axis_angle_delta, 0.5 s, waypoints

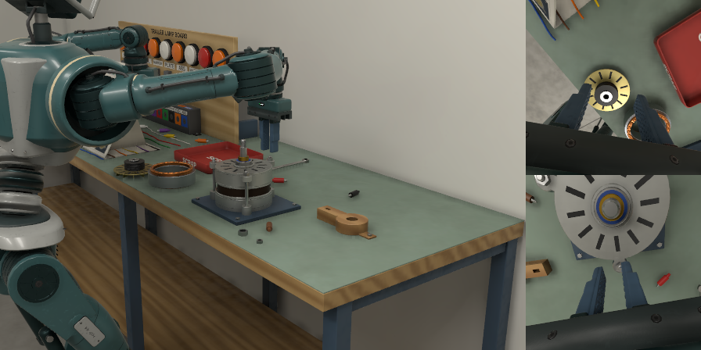R 493 -200 993, 0 -1 -100, -9 100 -1, 22. L 380 275 1018, 2 0 -100, 71 -71 1, 56. Base. Camera -466 -1493 1412, 56 77 -29, 81 -59 0

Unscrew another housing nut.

right position: 0.9 0.9 -2.6; rotation: 0.02 -0.04 -1.00 4.8
left position: 0.0 0.0 0.0
base: 0.0 0.0 0.0
